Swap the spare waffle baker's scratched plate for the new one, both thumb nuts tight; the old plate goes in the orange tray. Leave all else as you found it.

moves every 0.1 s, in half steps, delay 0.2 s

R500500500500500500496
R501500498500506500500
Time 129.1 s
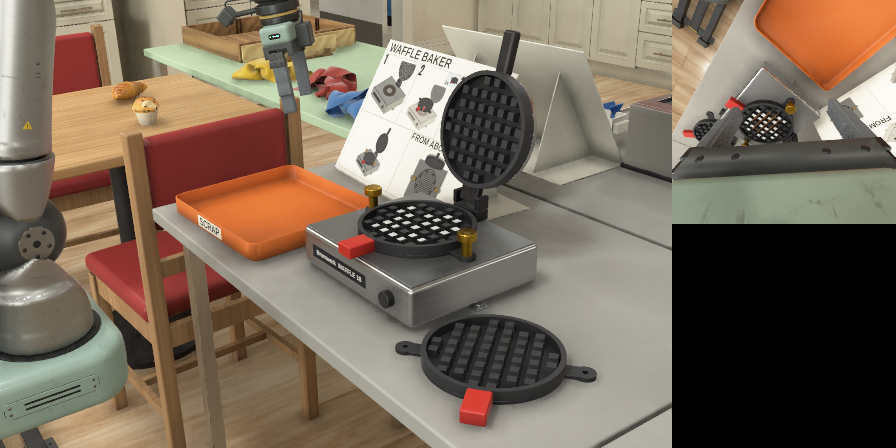C524 R483590576516599495517502599110e402522525

R503502495502516499496
R506504492502534499500
R507508490504552499495
R511510486506570498500
R511512482508582498496
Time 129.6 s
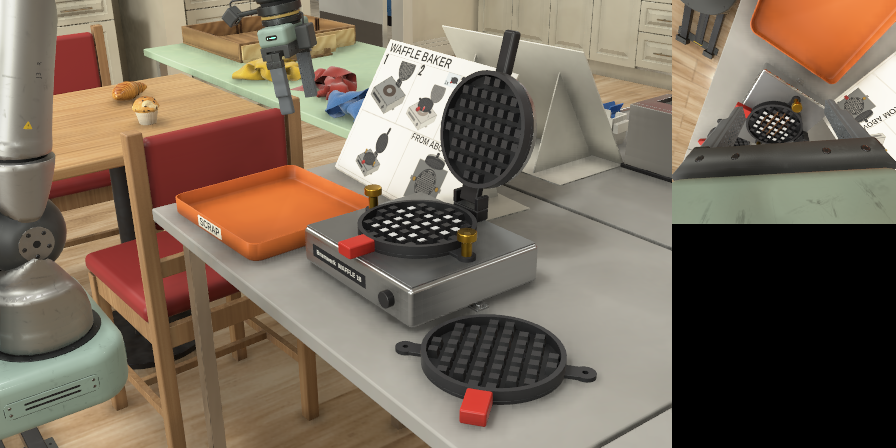C524 R484591574515599493541500591097e403522525

R513512480510588497500
R511512480512590497496
R511512482514590498500
R512512484516590497496
R514512483516588497500
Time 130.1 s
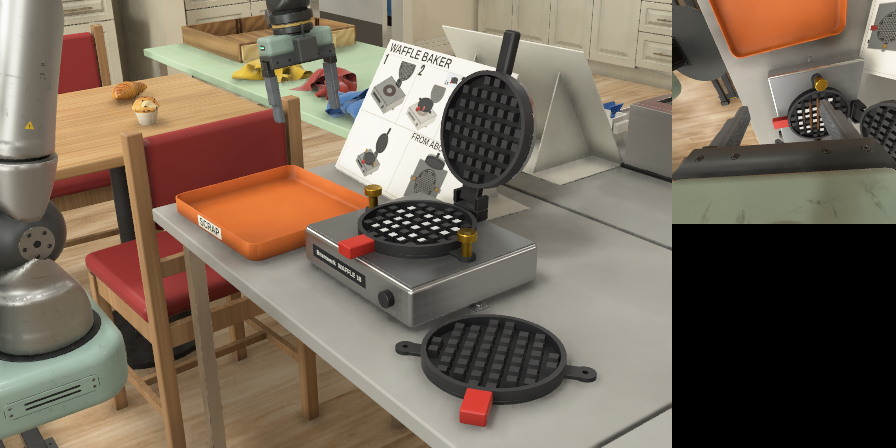C524 R488595569510599493597492523085e405523526

R514512483516588497496
R514512483518588497500
R514512483518588497496
R514512483520588498500
R515512485520588498496
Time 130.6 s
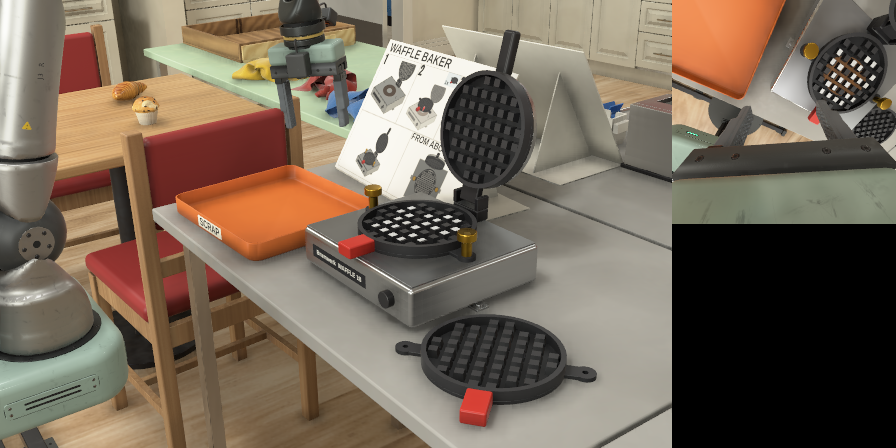C524 R491598564510599500585492448077e405523525

R514510483520588496500
R516510485522588496495
R516512483522588498500
R516512483522588498496
R516512483524588497500
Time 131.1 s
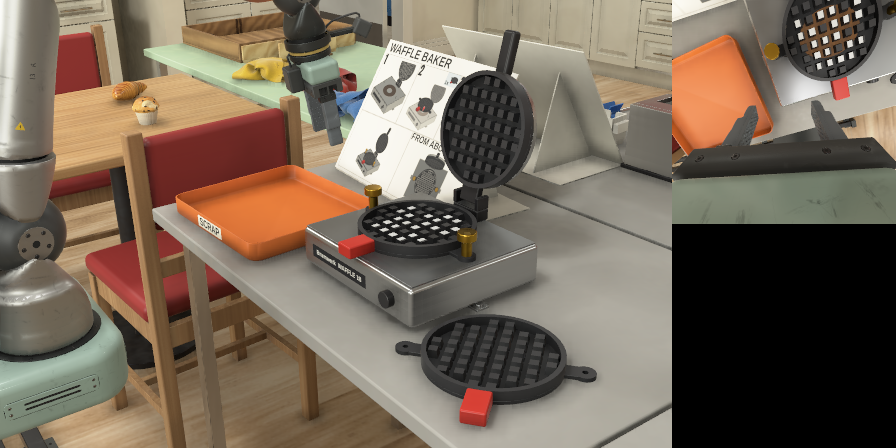C524 R496601559518598510509508401064e403522523

R516510483524588497496
R518510482524588497500
R517510480525586499500
R515510481523580500500
R514510483521572500500
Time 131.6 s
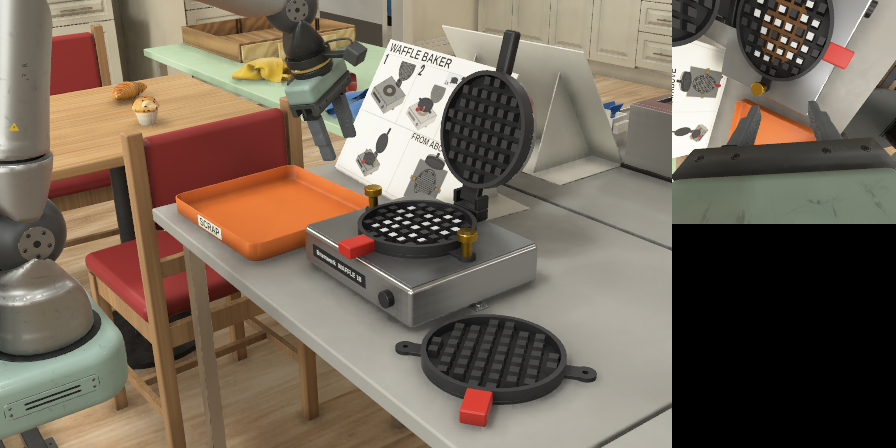C524 R500604554529595513434530430060e401522520

R509506489516554499500
R506504492511536501500
R503502497506520500500
hold
R500500500
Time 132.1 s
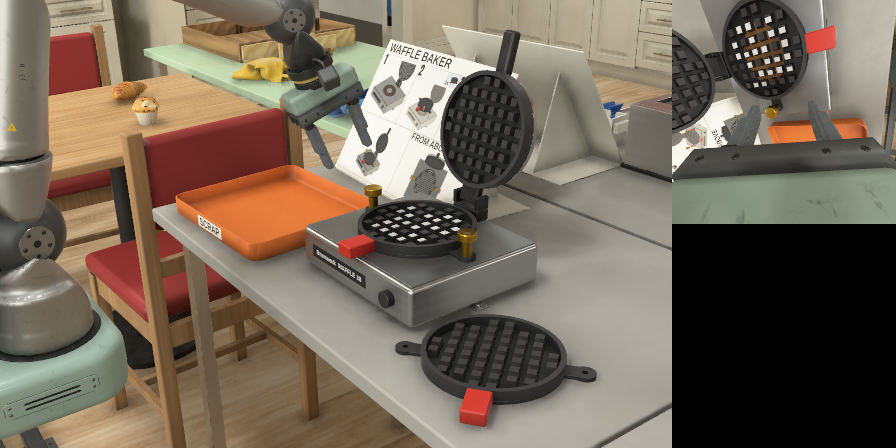C524 R502606552534594511414535463060e401522520

hold
R500500500500500500495
R503504503499502502500
R505508511497506505495
R512518526498514513500
R520528540495522520496
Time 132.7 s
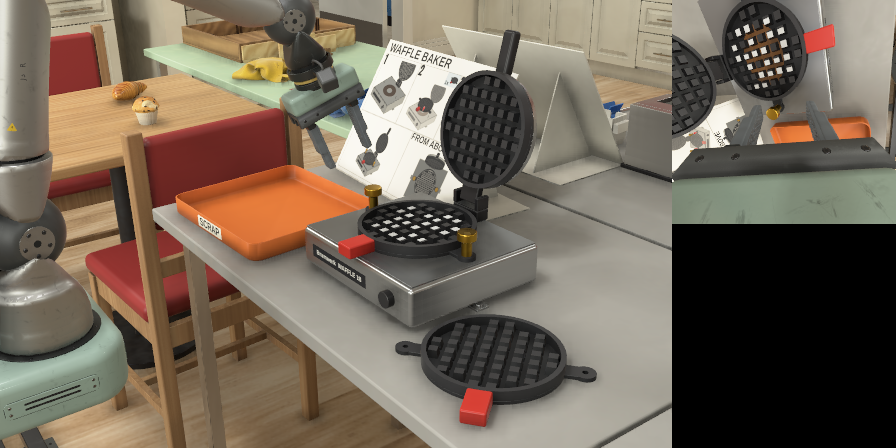C524 R503606553533594510413534465050e402522522

R528540552493528527500
R529544563494532531500
R526546561498532530500
R521546550499528525496
R516544533501522516500e549540546
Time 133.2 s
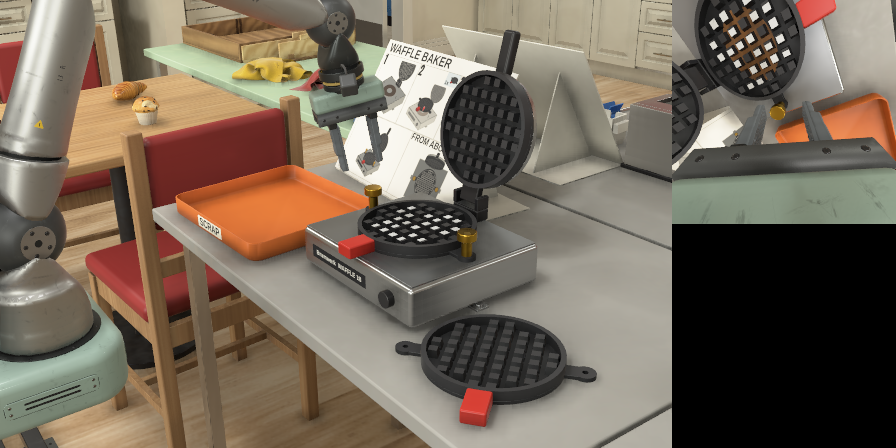C524 R509616566512599500402512486046e422531540

R510544520501514510500
R503540510501508504500
R501536502500506500500
R500526500
R500516500
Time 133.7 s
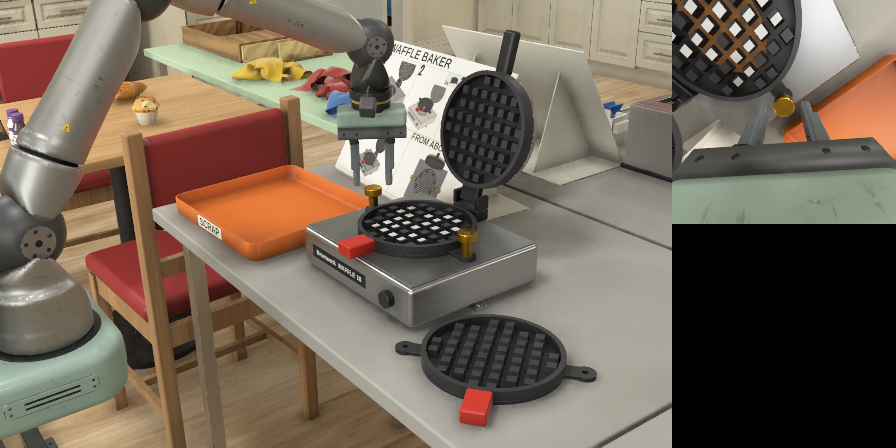C524 R512628573500600499400500503042e431539548

R500510500
R500504500
hold
R500500500500502500500
R500500500
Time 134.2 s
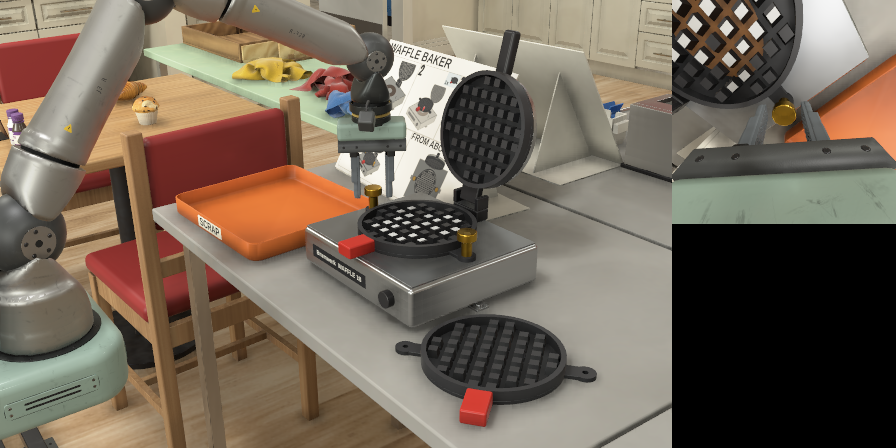C524 R512631573500600500400500503042e431539548

R500500500500500500460
R500500500500500500460
R500500500500500500470
hold
hold
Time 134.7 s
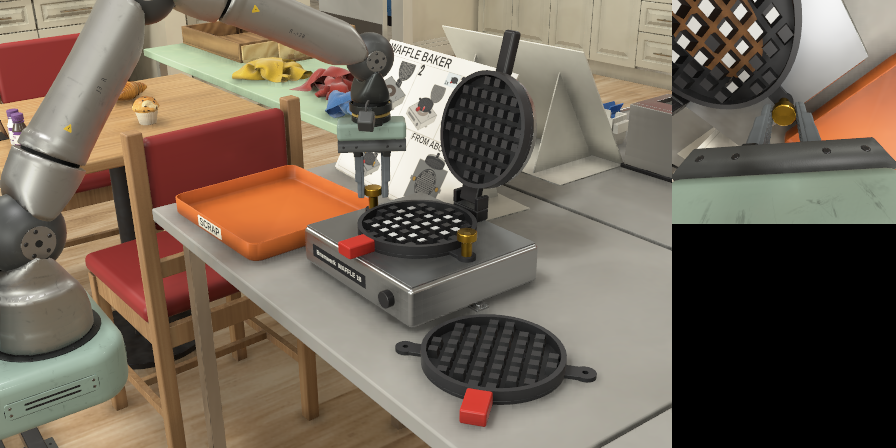C524 R512631573500600500400500504028e431539548

R500500500500472500500
R500500500500430500500
R500498500500404500500
R500498500500396500500
R500498500501396502500
R500498500501396502500
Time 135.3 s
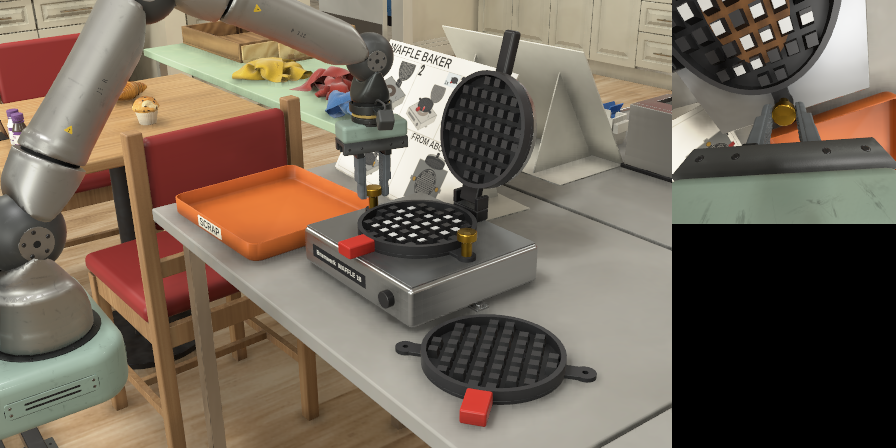C524 R512631573500600499418500443028e433538544

R500498500501396502500
R500498500500396500500
R500498500500396500500
R500498500500396500500
R500498500500396500500
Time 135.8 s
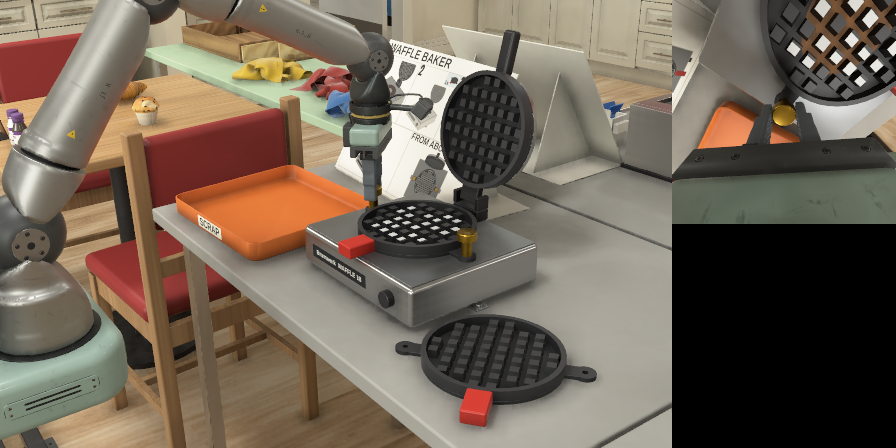C524 R512631573500600500493500400028e435538538

R500496500500396500500
R500496500500398500500
R500496500500398500500
R500496500500396500500
R500496500500396500500
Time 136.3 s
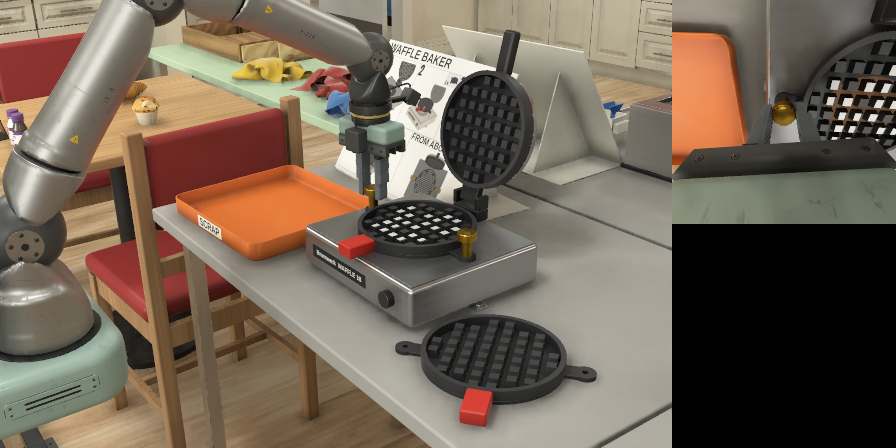C524 R512631573500600500580500439028e438538533

R500496500500396500500
R500496500500396500500
R500496500500396500500
R500496500500396500500
R500494500500396500500
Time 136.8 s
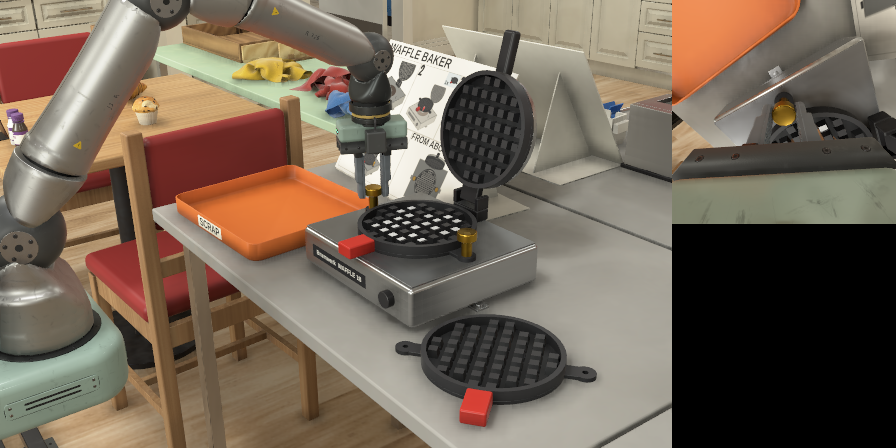C524 R512631573500600500594500534028e441539527

R500494500500396500500
R500494500500424500500
R500494500500466500500
hold
hold
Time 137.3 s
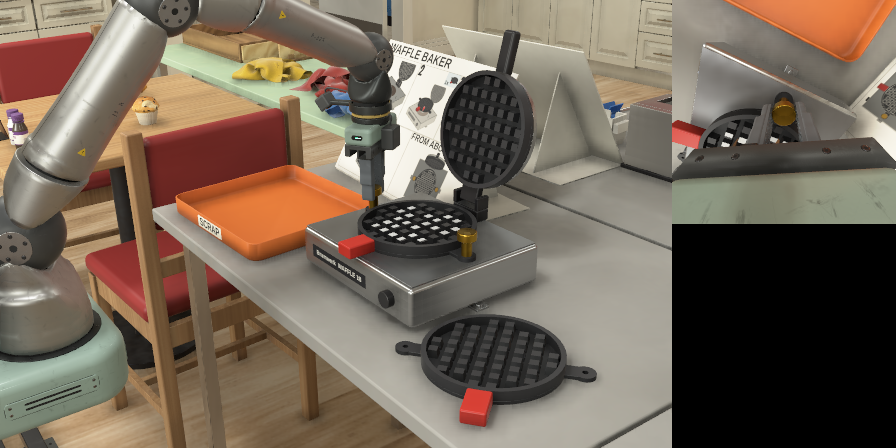C524 R512631573500600500538500592028e443540523

R500500500
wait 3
R500500500500500500511
hold
R500500500500504500500
R500498500500540500500
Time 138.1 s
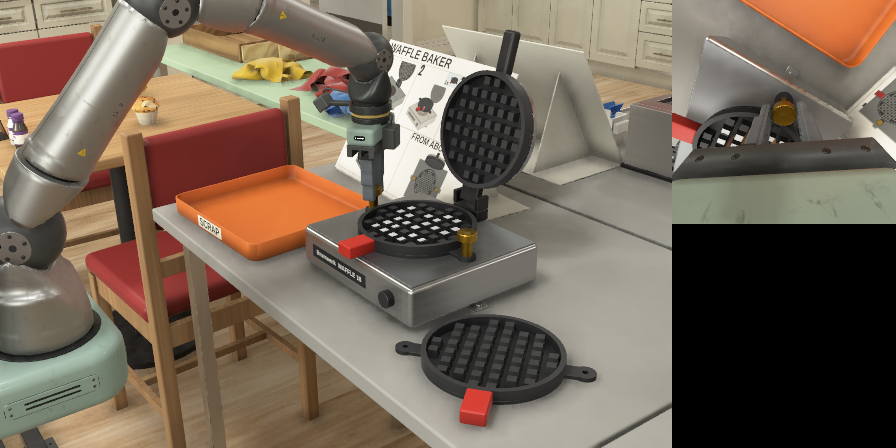C524 R512631573500600500537500593039e444540523

R500496500500582500500
R498498501501600502500
R500500500501604502500
R500500500500604500500
R500500500498604501500
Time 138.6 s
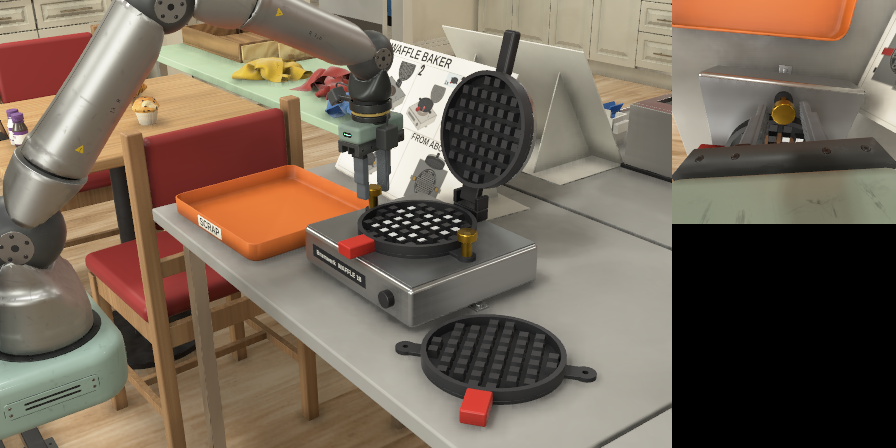C524 R512630573500600500589500546039e441539527

R499500498498604501500
R500502500500604500500
R498500501500604500500
R500500500500602500500
R500500500500602500500
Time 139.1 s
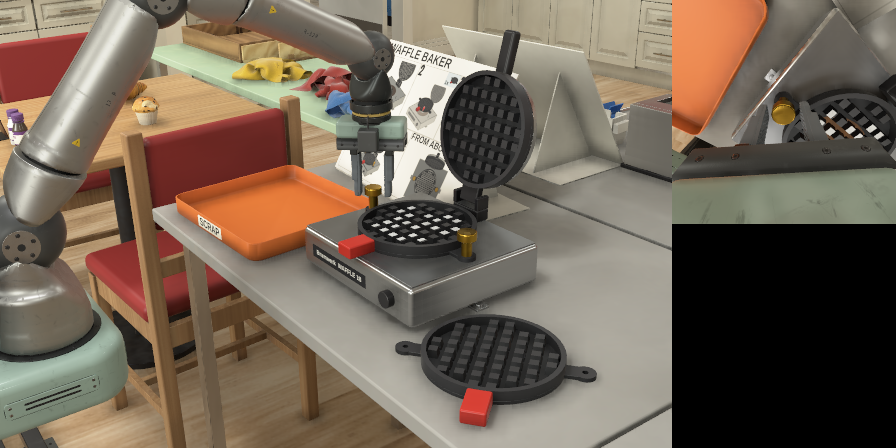C524 R512630573500600500592500460039e438538533

R500502500500604500500
R500502500500604500500
R500500500500604500500
R500500500500604500500
R500500500500604500500
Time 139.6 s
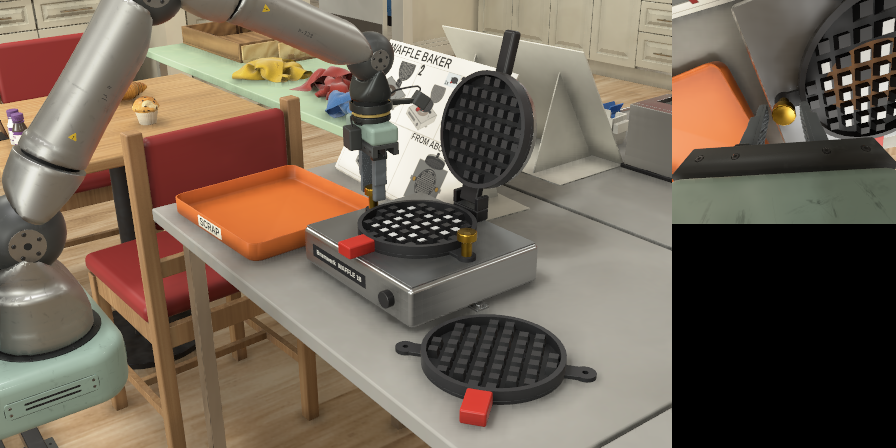C524 R512630573500600500517500401039e435538538

R500500500500604500500
R500500500500604500500
R500502500500602500500
R500502500500602500500
R500500500500604500500
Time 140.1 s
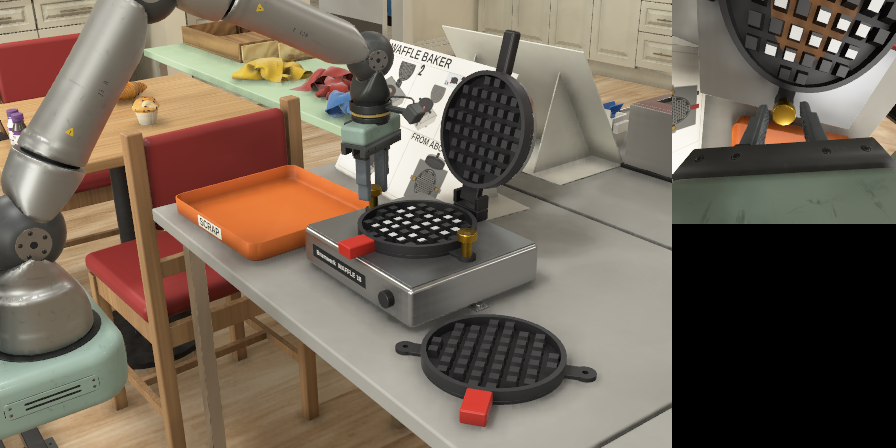C524 R512630573500600500427500432039e433538544

R500498500500600500500
R500500500500564500500
hold
R500500500500504500500
R500500500500500500461
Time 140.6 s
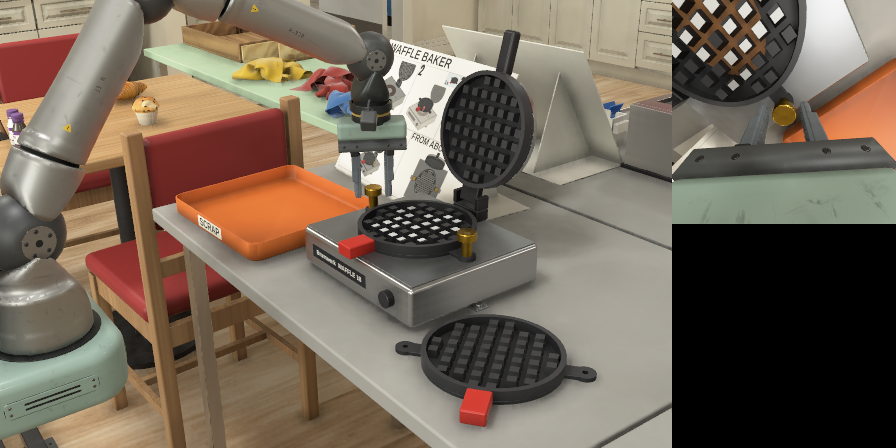C524 R512630573500600500400500503039e431539549

hold
hold
hold
R500500500500494500500
R500500500500460500500
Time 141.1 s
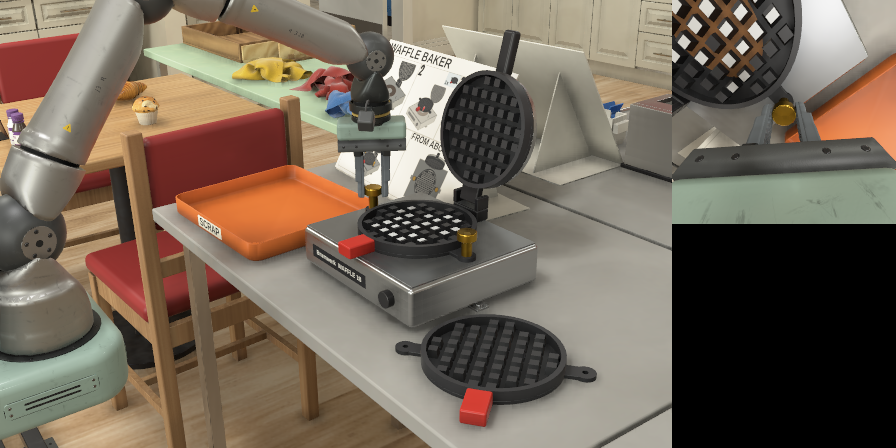C524 R512630573500600500400500503028e431539549

R500500500500420500500
R500500500500400500500
R500500500500396500500
R500500500500396500500
R500500500500396500500
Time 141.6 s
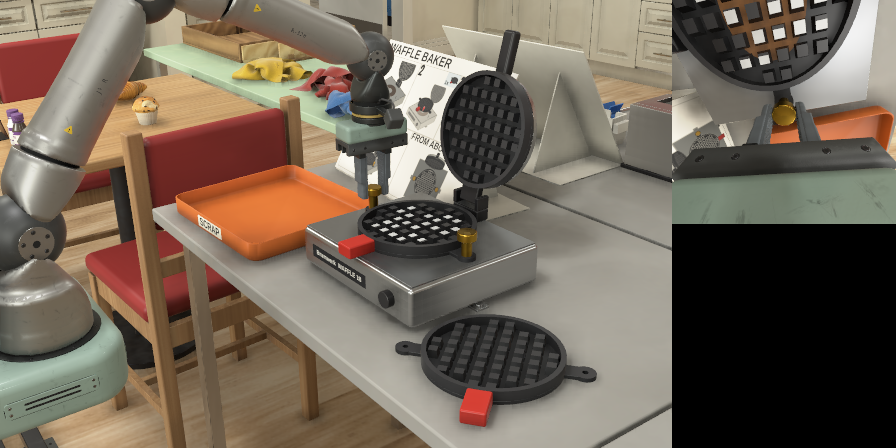C524 R512630573500600500422500438028e433538544

R500498500500396500500
R500498500500396500500
R500498500500396500500
R500498500500396500500
R500498500500398500500
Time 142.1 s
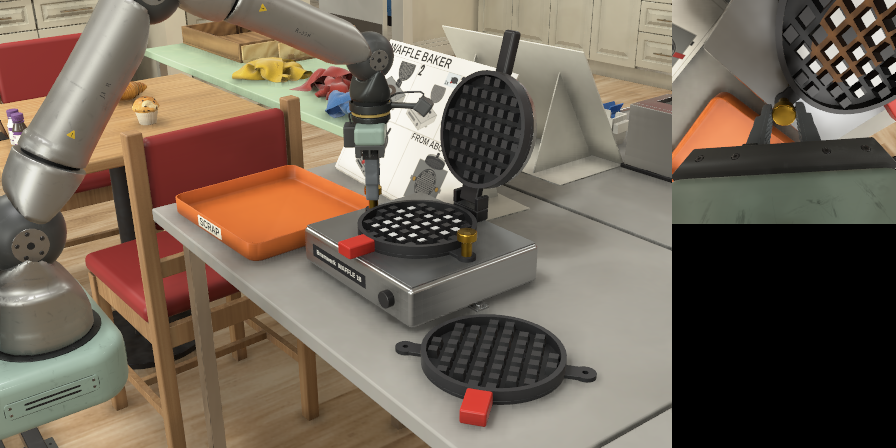C524 R512630573500600500519500402028e435538538

R500498500500398500500
R500498500500396500500
R500498500500396500500
R500496500500396500500
R500496500500396500500
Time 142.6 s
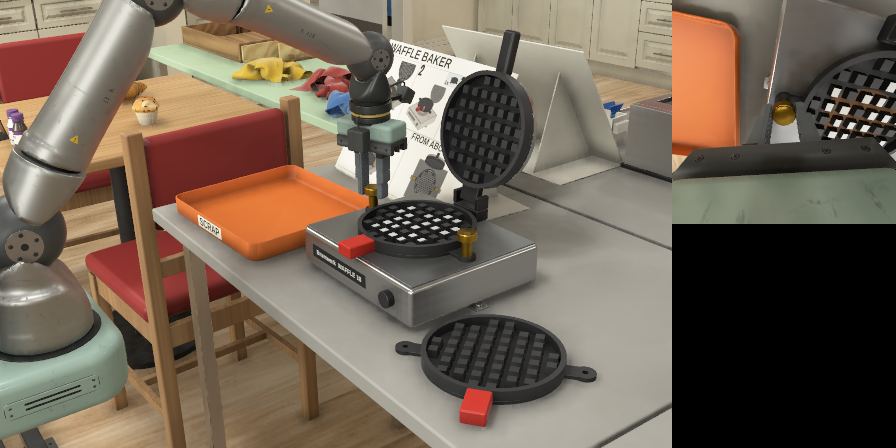C524 R512630573500600500588500453028e438538533

R500496500500396500500
R500496500500396500500
R500496500500396500500
R500496500500396500500
R500496500500396500500
